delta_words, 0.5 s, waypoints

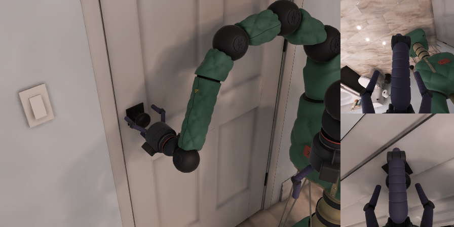R -133 769 1011, -59 0 81, 0 -100 0, 102. L 293 650 567, 0 100 0, -58 0 81, 102. Camera 1790, -3 60 80, 100 5 0

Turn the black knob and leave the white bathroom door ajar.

R right 1 up 1 away 1 close 40 L right 1 up 1 away 1 tipaway 0
